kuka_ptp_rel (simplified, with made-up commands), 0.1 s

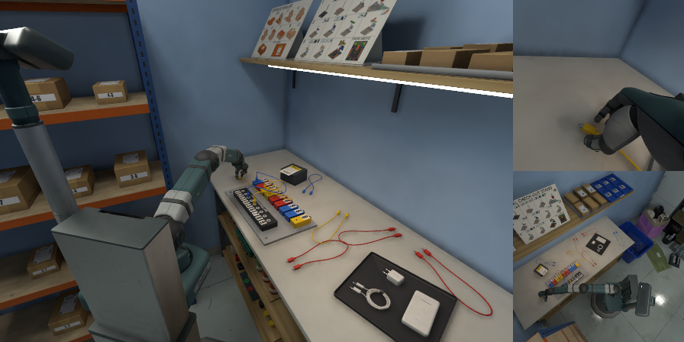R joints -1 67 48 24 30, 858 42 21, 11 30 -95, 92 -39 -1, 16, tips 15 25 124, 15 68 125, 6 43 74. Torso joints 603. Base. Camera -438 -438 742, 86 25 -45, 26 -96 -3

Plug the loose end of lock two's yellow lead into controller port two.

PTP_REL {A1 0.05, A2 -0.10, A3 0.31, A4 -0.21, A5 -0.04}
GRIP(15.8)
